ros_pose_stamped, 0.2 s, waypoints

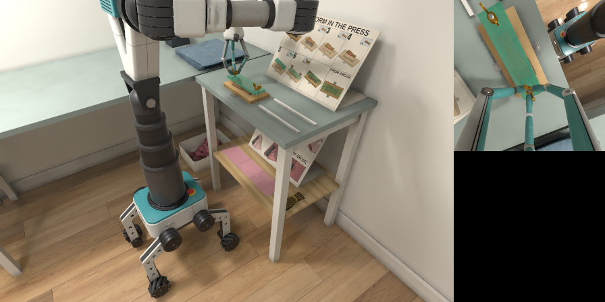R 438 52 863, 0 0 -100, -52 85 0, 13, tips 0 -13 198, 12 7 199, -10 6 198. Base. Camera -245 -922 1382, 41 65 -63, 82 -57 -5
pose: {position: {x: 0.4379, y: 0.0521, z: 0.8630}, orientation: {x: 0.272, y: -0.962, z: 0.000, w: 0.002}}
gripper: {position: 0.0126}
thumb: {thumb_x: 0.0000, thumb_y: -0.0133, thumb_z: 0.1984}
index: {index_x: 0.0117, index_y: 0.0065, index_z: 0.1988}
middle: {middle_x: -0.0101, middle_y: 0.0055, middle_z: 0.1980}
base: {forward: 0.0000, left: 0.0000, turn_left: 0.000}

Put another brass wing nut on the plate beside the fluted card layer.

pose: {position: {x: 0.4370, y: 0.0514, z: 0.8651}, orientation: {x: 0.183, y: -0.983, z: -0.001, w: 0.002}}
gripper: {position: 0.0136}
thumb: {thumb_x: 0.0000, thumb_y: -0.0141, thumb_z: 0.1983}
index: {index_x: 0.0119, index_y: 0.0063, index_z: 0.1990}
middle: {middle_x: -0.0102, middle_y: 0.0055, middle_z: 0.1985}
base: {forward: 0.0000, left: -0.0002, turn_left: 0.000}
